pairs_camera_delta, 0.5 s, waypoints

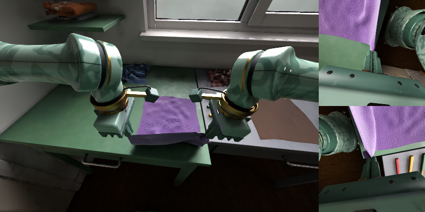R 155 86 343, -6 66 75, 9 -74 66, 2. L -92 76 332, 6 67 74, -9 74 -66, 2. Base. Head 5 48. Camera 1199, 0 -67 -74

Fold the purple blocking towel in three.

R: position x=-3 y=+15 z=+23 rotation rx=-4.5 ry=-0.7 rz=-0.1 grip=-2 | L: position x=+2 y=-14 z=+32 rotation rx=-4.2 ry=-0.3 rz=+0.5 grip=-2
